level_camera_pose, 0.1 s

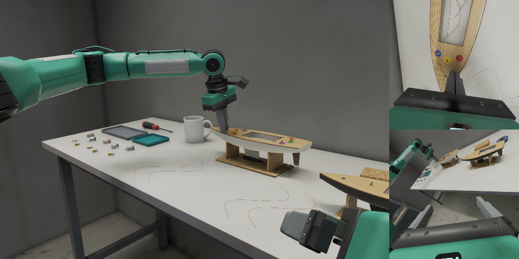R 133 178 233, -1 43 90, 89 42 -19, 110. L 84 240 964, 15 98 13, -70 20 -68, 1. Camera 1153, -1 25 97, 100 4 0
R533545308499543590589542481110 L521560491515598513430520432001

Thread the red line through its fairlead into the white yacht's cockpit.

R533545308499543590589541481110 L521559490514598513430519432005
